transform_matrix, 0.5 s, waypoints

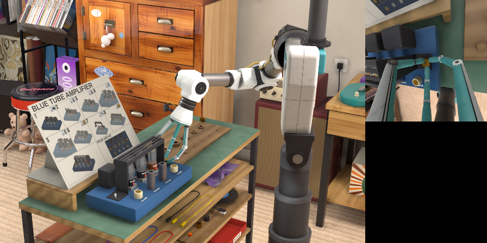R 455 -188 75, 35 25 -91, -79 -44 -42, 16, tips 0 -12 197, 13 7 198, -13 11 199. Base. Camera 148 1747 992, 12 -92 -37, -99 -13 1
matrix: 0.500 -0.794 0.345 0.455 -0.865 -0.438 0.246 -0.188 -0.044 -0.422 -0.906 0.075; gripper: 0.016; thumb: 0.000 -0.012 0.197; index: 0.013 0.007 0.198; middle: -0.013 0.011 0.199
base: 0.000 0.000 0.000

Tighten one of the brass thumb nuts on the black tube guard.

matrix: 0.524 -0.778 0.347 0.457 -0.851 -0.463 0.249 -0.186 -0.033 -0.425 -0.904 0.074; gripper: 0.026; thumb: 0.000 -0.018 0.198; index: 0.017 0.009 0.198; middle: -0.018 0.014 0.199
